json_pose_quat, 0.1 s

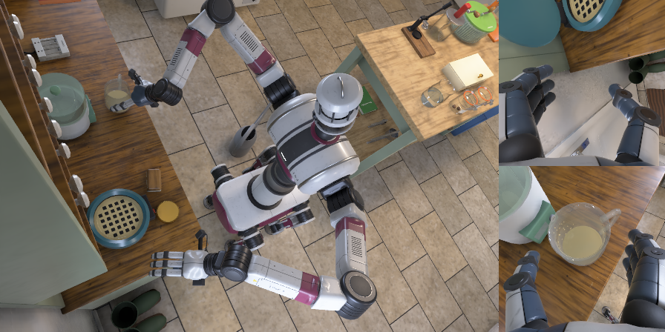R 572 -467 101, 40 -56 -73, -82 -57 -2, 126, tips 0 -73 145, 23 72 147, 0 71 147, -23 71 147. L 688 167 202, 62 -34 -71, -62 34 -71, 80, tips 0 49 145, 23 -48 146, 0 -48 147, -23 -48 147. Camera 807 235 1261, -42 -21 -88, -85 45 29
{"right": {"position": [0.572, -0.467, 0.101], "rotation": [0.164, 0.822, -0.436, 0.328], "gripper": 0.126, "thumb": [0.000, -0.073, 0.145], "index": [0.023, 0.072, 0.147], "middle": [0.000, 0.071, 0.147], "ring": [-0.023, 0.071, 0.147]}, "left": {"position": [0.688, 0.167, 0.202], "rotation": [0.196, -0.470, 0.795, -0.330], "gripper": 0.080, "thumb": [0.000, 0.049, 0.145], "index": [0.023, -0.048, 0.146], "middle": [0.000, -0.048, 0.147], "ring": [-0.023, -0.048, 0.147]}}

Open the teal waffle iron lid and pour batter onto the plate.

{"right": {"position": [0.557, -0.445, 0.142], "rotation": [0.168, 0.822, -0.435, 0.326], "thumb": [0.000, -0.074, 0.145], "middle": [0.000, 0.072, 0.147], "ring": [-0.023, 0.072, 0.147]}, "left": {"index": [0.023, -0.048, 0.147]}}
